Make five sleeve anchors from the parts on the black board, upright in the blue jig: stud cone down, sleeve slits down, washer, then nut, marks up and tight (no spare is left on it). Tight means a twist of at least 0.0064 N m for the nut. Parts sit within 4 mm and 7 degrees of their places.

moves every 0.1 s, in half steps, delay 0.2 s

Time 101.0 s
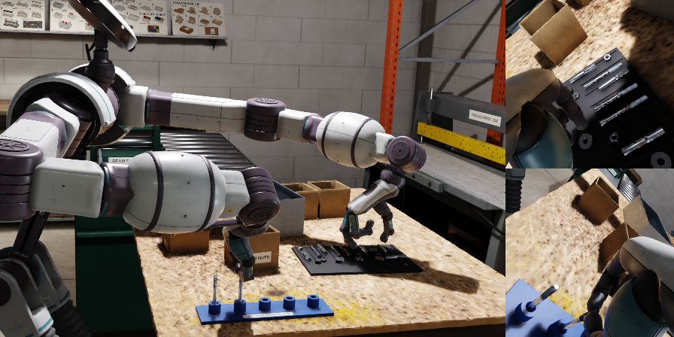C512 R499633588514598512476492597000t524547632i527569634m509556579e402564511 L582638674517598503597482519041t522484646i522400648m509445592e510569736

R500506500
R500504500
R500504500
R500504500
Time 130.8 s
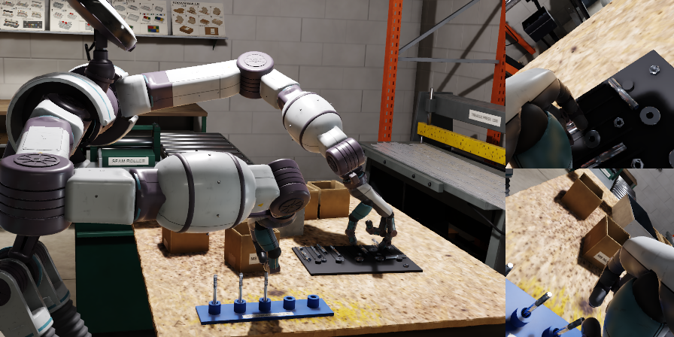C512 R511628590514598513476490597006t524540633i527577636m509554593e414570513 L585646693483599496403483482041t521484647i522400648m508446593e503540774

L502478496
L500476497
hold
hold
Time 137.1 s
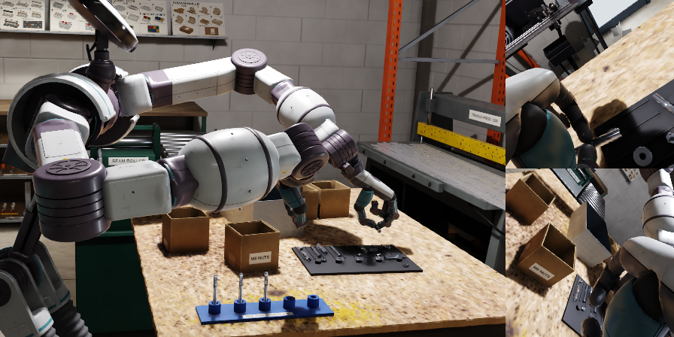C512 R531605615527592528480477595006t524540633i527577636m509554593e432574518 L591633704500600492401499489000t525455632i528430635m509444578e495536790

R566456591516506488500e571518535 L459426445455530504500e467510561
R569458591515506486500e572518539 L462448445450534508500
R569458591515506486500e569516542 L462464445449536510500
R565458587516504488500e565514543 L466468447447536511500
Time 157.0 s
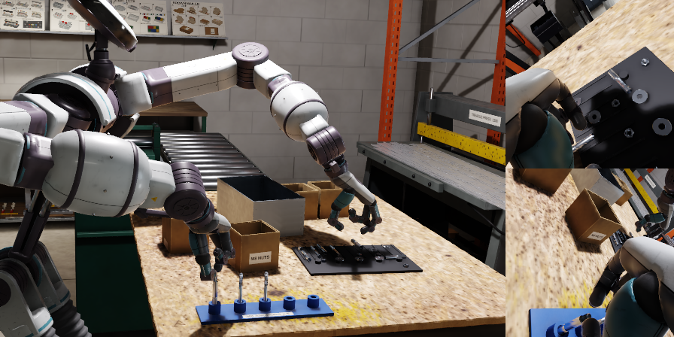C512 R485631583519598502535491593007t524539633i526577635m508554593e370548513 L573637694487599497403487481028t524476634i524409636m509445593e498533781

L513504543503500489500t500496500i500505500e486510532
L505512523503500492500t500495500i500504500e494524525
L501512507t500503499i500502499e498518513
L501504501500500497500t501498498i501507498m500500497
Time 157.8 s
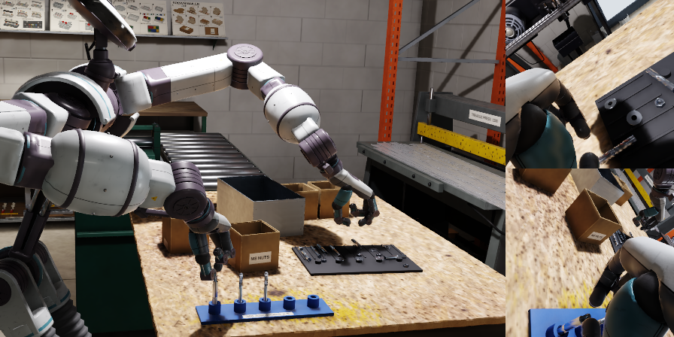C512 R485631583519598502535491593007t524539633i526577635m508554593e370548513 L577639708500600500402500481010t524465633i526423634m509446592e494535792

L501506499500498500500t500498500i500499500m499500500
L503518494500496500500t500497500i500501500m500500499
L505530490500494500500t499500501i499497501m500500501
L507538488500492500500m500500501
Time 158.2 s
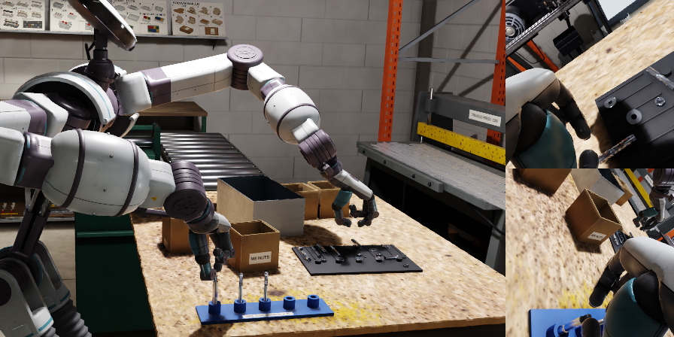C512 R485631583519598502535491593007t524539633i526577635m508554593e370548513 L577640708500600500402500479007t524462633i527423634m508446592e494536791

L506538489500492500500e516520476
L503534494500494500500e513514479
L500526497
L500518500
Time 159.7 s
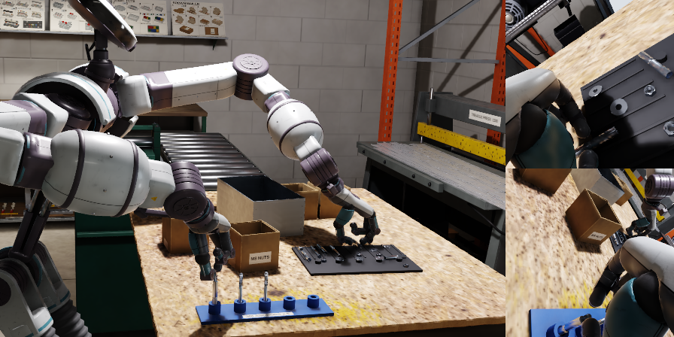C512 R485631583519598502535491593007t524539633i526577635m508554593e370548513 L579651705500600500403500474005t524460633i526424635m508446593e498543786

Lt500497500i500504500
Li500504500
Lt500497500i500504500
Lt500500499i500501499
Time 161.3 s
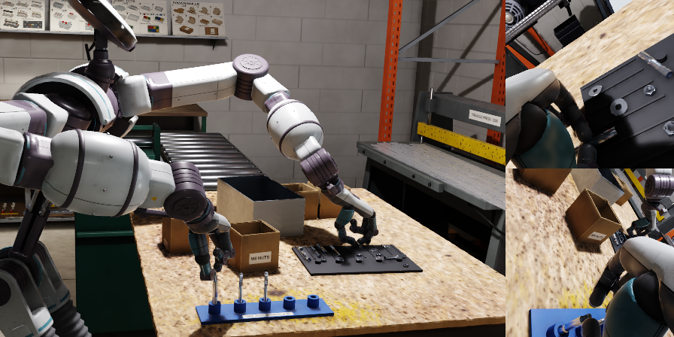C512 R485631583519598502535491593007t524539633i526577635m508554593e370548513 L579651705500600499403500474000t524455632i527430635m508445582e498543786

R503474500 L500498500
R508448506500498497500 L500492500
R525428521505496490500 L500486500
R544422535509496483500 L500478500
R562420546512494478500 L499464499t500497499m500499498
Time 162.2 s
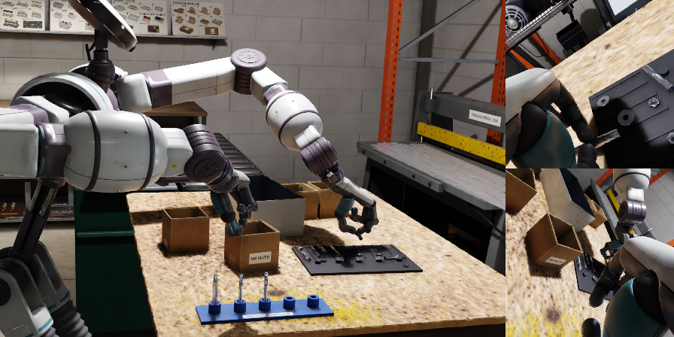C512 R502605596537592513526476594007t524539633i526577635m508554593e379554511 L577639704500600498403500476000t524455633i527430635m508444580e496536788

R572434556515492475500 L464410441480522499500i501504498m500500499e476472528
R565442549513494476500 L457428425472530499500e476488536
R555452541511496479500 L452448416465536500500e480508538
R543466531508496485500 L446468411460540504500e486528538
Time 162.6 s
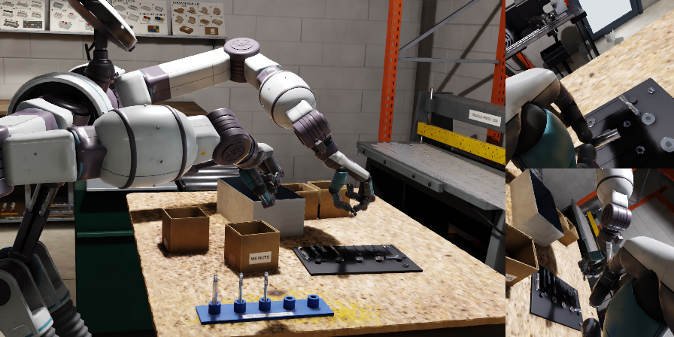C512 R518590608551582524515464592007t524539633i526577635m508554593e394559511 L570620690501599484400499492000t524455633i527430635m508444579e491529794

R530472521506496489500 L448470406457544504500e492536529
R515486510 L448476404456544509500e501538516
L448478404457544513500
L449476402457544516500
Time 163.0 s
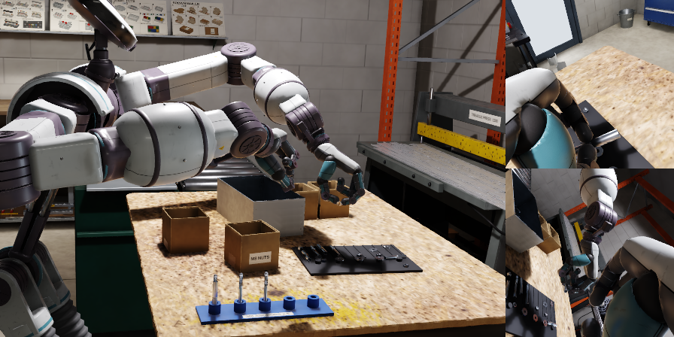C512 R525584613557577529510459591007t524539633i526577635m508554593e401561511 L558613669488590459403498523000t524455633i527430635m508444579e490535799

L452478402458544517500
L455482402461542520500
L455482402462542524500
L455482402465542527500
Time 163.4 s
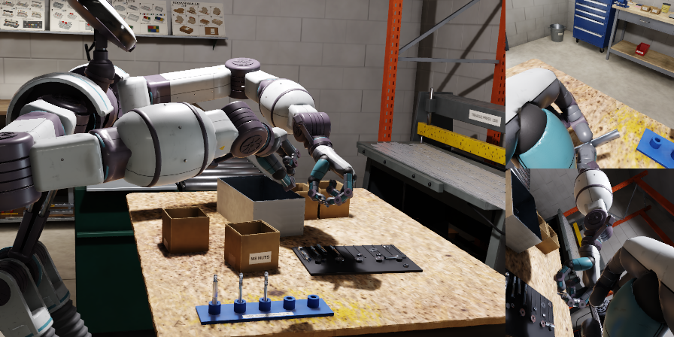C512 R525584613557577529510459591007t524539633i526577635m508554593e401561511 L546607648463574444415497553000t524455633i527430635m508444579e495552795

L455484402467540529500e531640419
R499500499501500499500 L458484411471536527500
L464488424475532523500
L472490444481524518500
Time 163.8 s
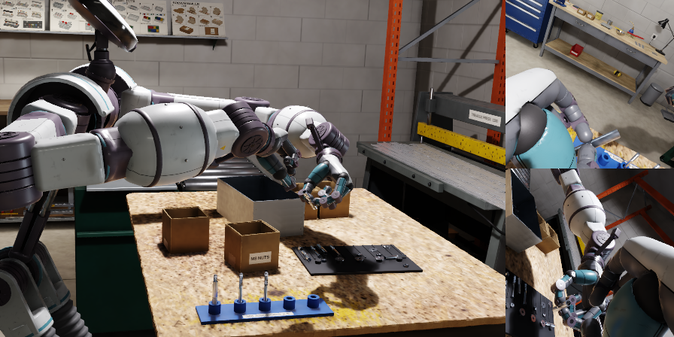C512 R525584613557577529510459590007t524539633i526577635m508554593e401561511 L536603629435552445434497575000t524455633i527430635m508444579e501579780

L479496460487516512500
L489498477493508507500
hold
L500500500499500501500
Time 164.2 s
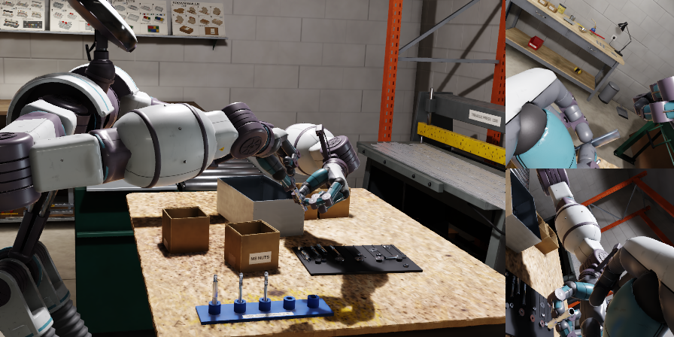C512 R525584613557577529510458590007t524539633i526577635m508554593e401561511 L531601620423541450445499584000t524455633i527430635m508444579e503589768

hold
R501502501
R503512509499502499500
R504524519499504496500
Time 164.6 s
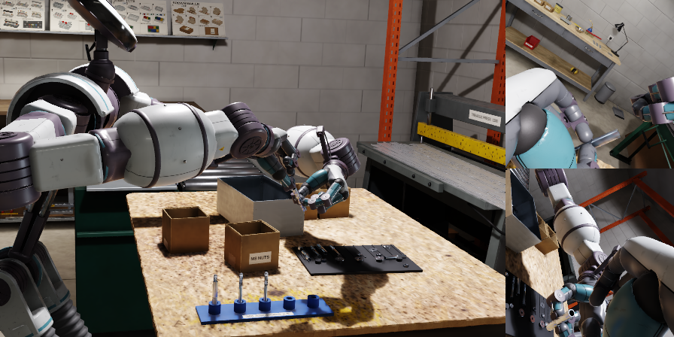C512 R525584613557577529510458590007t524539633i526577635m508554593e401561511 L530600620423540450445499584000t524455633i527430635m508444579e503590768

R506532524497502494500
R511536523497502494500 L500500500
R514532517
R512528510
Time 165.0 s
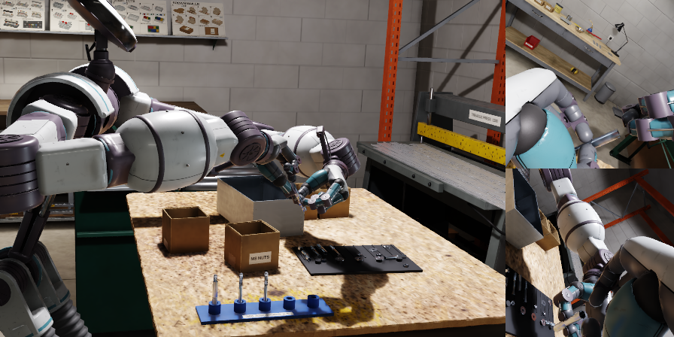C512 R527590617561575527510459591007t524539633i526577635m508554593e404563511 L530601620423540450445499584000t524455633i527430635m508444579e503590768

R507516504
hold
hold
hold
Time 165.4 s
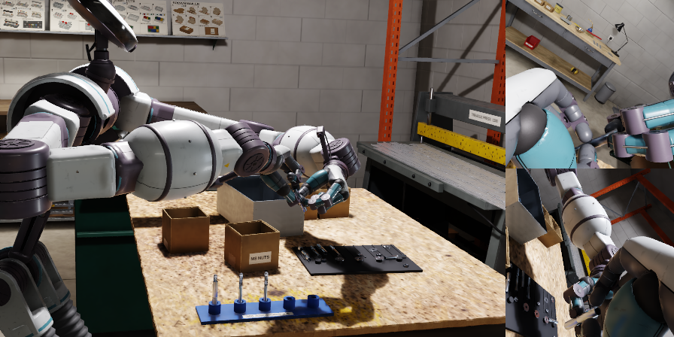C512 R528594618561575526511459591007t524539633i526577635m508554593e406564511 L531601620423540450445499584000t524455633i527430635m508444579e503590768

hold
Rt500503500i500498500
Rt500505500i500496500
hold
R499500499t500503500i500496500
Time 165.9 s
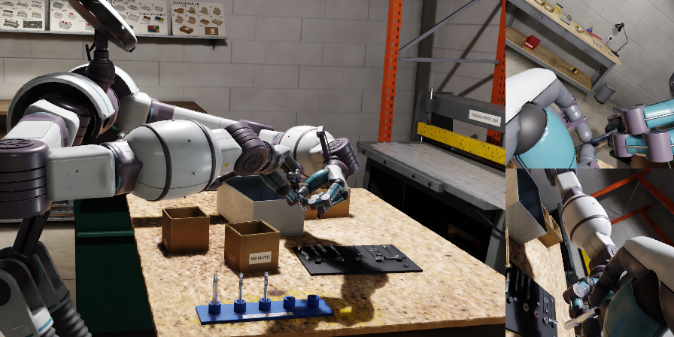C512 R528594618561575526511460591003t524541633i527575635m508554593e406564511 L531601620423540450445499584000t524455633i527430635m508444579e503590768

Rt500503500i500496500
Ri500496500
Rt500500499i500499499
Rt501503498i501497498m500500497
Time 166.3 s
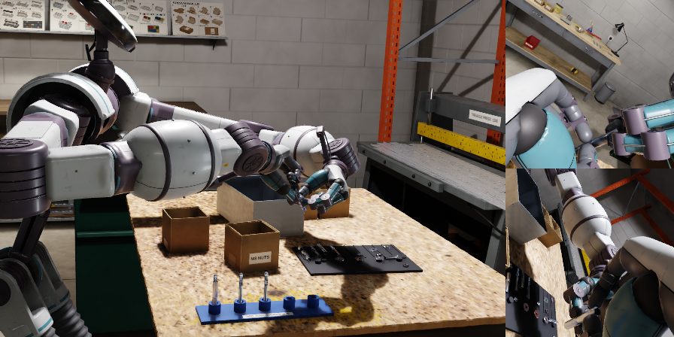C512 R528594618561575526511460591000t524544634i527572636m508554593e405564511 L530601620423540450445499584000t524455633i527430635m508444579e503590768

Rt501506496i501494496m500499496
hold
Rt501507497i501493497m500500496
Rm500500496
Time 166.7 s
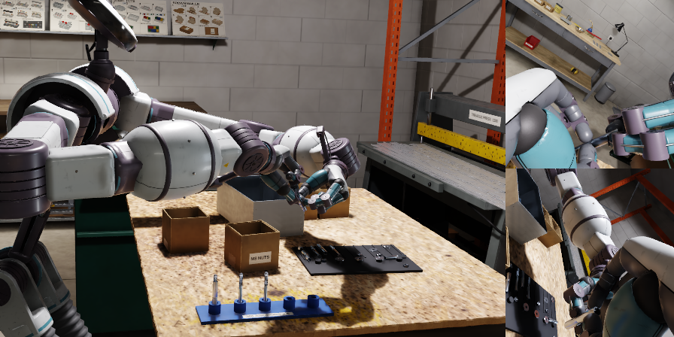C512 R528594618561575526511460591000t524545632i527571634m508553589e405564511 L530600620423540450445499584000t524455633i527430635m508444579e503590768

Rm500500496
Rm500500496
Rm500500496
hold
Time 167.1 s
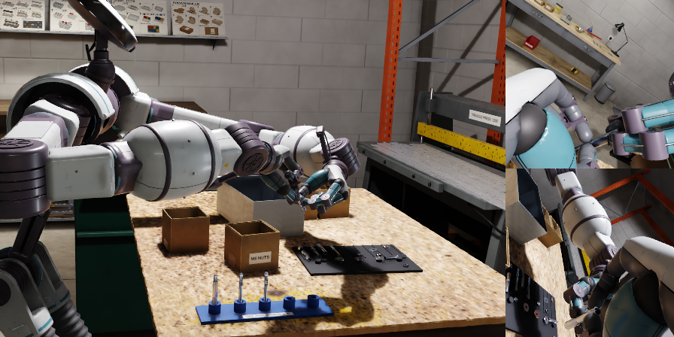C512 R528594618561575526510460591000t524545632i527571634m508554584e405564511 L530601620423540450445499584000t524455633i527430635m508444579e503590768

Rt501507497m500501497
Lt500499500i500503499
Lt500499500i500501500
Rm500501498 Lt500501500i500499500
hold
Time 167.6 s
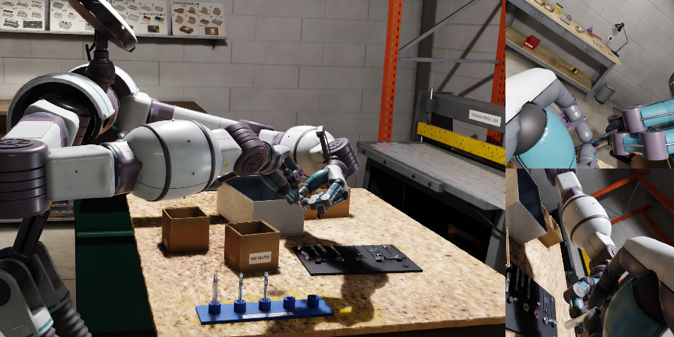C512 R528594618561575526510460591000t524545632i527571635m508555580e405564511 L530601620423540450445499584000t524455633i527430635m508444579e503590768

Lt500502500i500498500
Lt500502500i500498500
Lt500505500i499494500m500501505
Lt500508501i499492500m500500507
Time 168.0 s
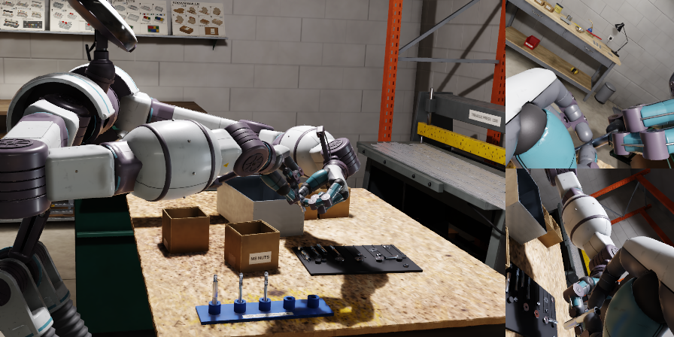C512 R528594618561575526511460591000t524545632i527571635m508556578e405564511 L531601620423540450445499584000t524456633i527428635m508444579e503590768

Lt500510501i499490500m500500507
Lt500510500i499489500m500500507
Lt500511500i498489500m500501506
Lt499510504i498489503m500501505
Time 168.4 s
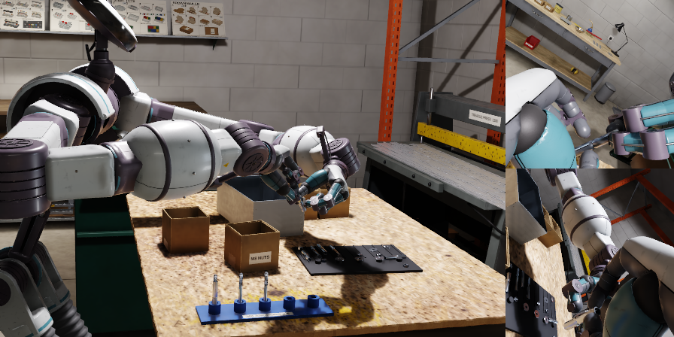C512 R528594618561575526511460591000t524545632i527571635m508556578e405564511 L531601620423540450445499584011t524464634i526420635m508445586e503590768

Lt498512510i497490508
Lt496509512i498494510
Lt497505507
Li499497505
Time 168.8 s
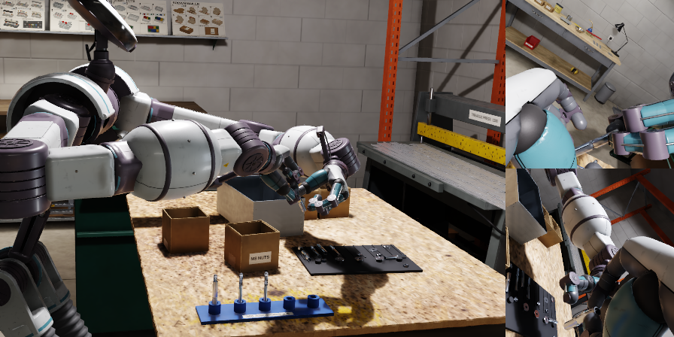C512 R528594618561575526511460591000t524545632i527571635m508556578e405564511 L531601620423540450445499584034t523479641i523404642m508446592e503590768

Lt499500501
Lt501500500
Lt502502501
Lt501502501
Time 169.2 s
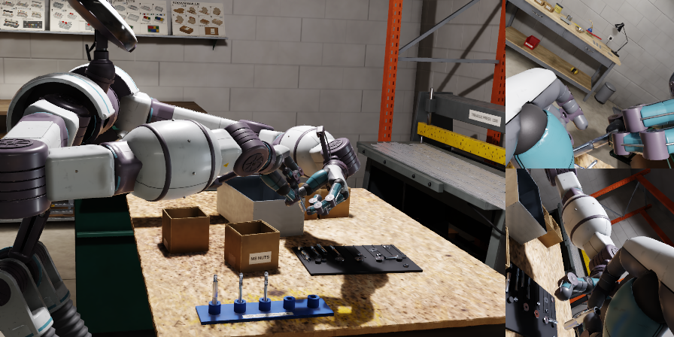C512 R528594618561575526511460591000t524545632i527571635m508556578e405564511 L531601620423540450445499584039t520482646i522400648m508446592e503590768

L510494505
L528486518e503486500
R495500494500500503500 L540482537506496497500e501468518
R478500482500500506500 L541490555516482488500e494440555
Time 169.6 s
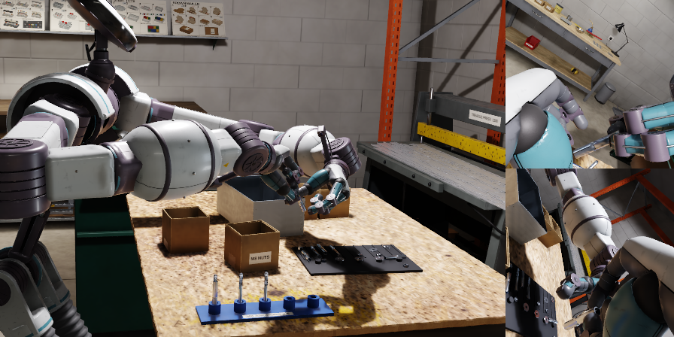C512 R528594618561575526511460591000t524545632i527571635m508556578e405564511 L532600620423540450445499584041t521484647i522400648m508446592e503590768

R466504469498500516500 L529504566526470478500e487412583
R465512459495502532500 L511514570532464473500e480380593
R472524452493502545500 L501524565536462474500e475370581
R479530446493502551500 L501526559538462476500e474374560
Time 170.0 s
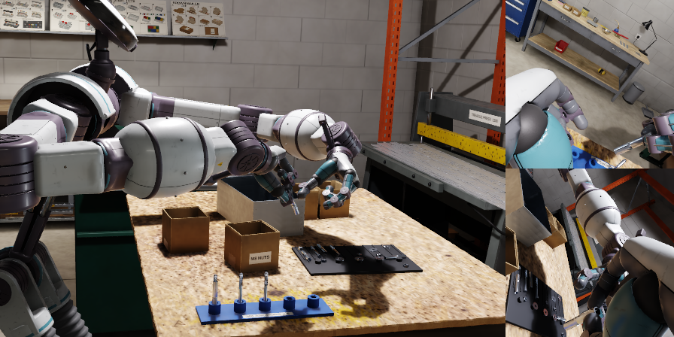C512 R522596612551582525516462591000t524545632i527571635m508556578e400562511 L540601633439557445430494571041t521484647i522400648m508446593e501572783

R482534443495502554500 L502530555539462480500e476368536
R481536441495502556500 L502530555542462483500e480360511
R478536441497502558500 L502526558546460484500e483372491
R475536441498502559500 L502528558549460487500e489398477
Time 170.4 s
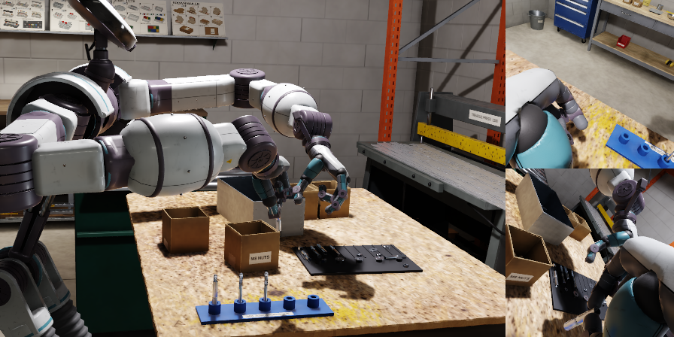C512 R516603601518596522529474592000t524545632i527571635m508556578e403562511 L541607646464579450412489547041t521484647i522400648m508446593e496545792

R476536443498502559500 L505530558550460492500e497416462
R482534446498502557500 L508534558548458496500e505428444
R486534453500502552500 L508542558548460499500e511444435
R488536464500502541500 L508560561547462503500e516464435
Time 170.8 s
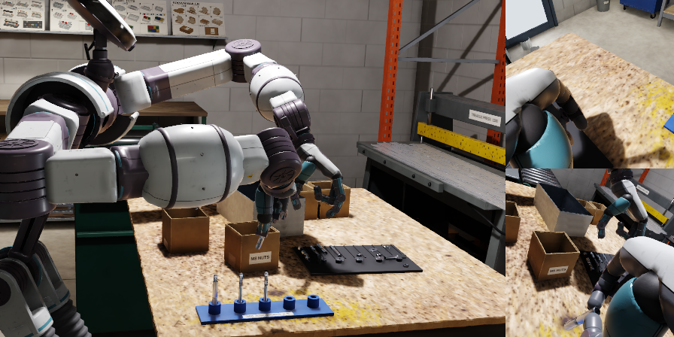C512 R509610589479595522538487592000t524545632i527571635m508556578e410565512 L543614660481594470402485514041t521484647i522400648m508446593e494527786

R492538477500500530500 L509570560542466504500e520482434
R496540490499500517500 L505578550532476505500e523508448
R501530499 L506568533520486503500e519520465
R499520501 L499562517511494503500e516522476
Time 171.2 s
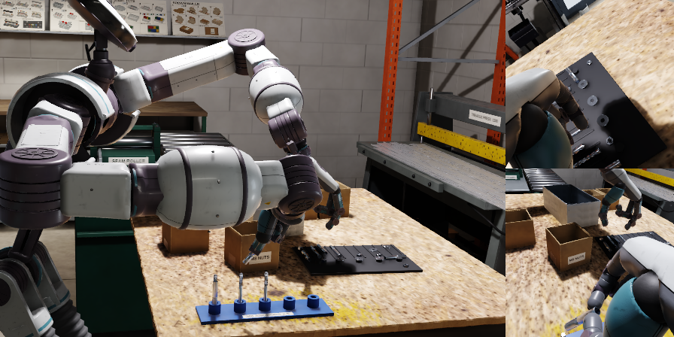C512 R506617583459588523541495591000t524545632i527571635m508556578e415568513 L545628673483598492403482486041t521484647i522400648m508446593e497523775

L497546506
L499518499
L499506499
hold
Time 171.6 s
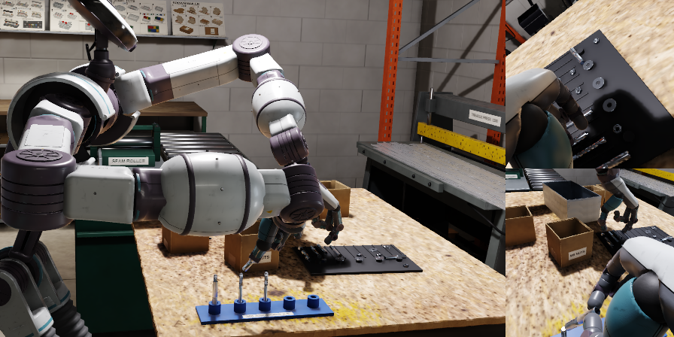C512 R506620583459588523541496591000t524545632i527571635m508556578e415568513 L545638675482598496403482482041t521484647i522400648m508446593e500527772

hold
R500502500
R499506501501502501500
R496508501503502503500
R496510501503502503500
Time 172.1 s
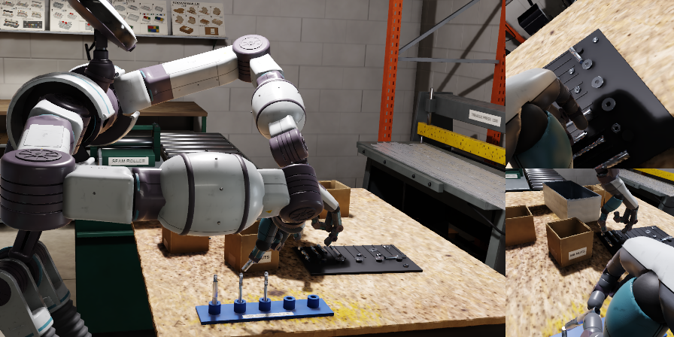C512 R506620583459588523541496591000t524545632i527571635m508556578e415569513 L545638675482598496403482482041t521484647i522400648m508446593e500527772

R500508500
R500506500
R499504501
R496502501
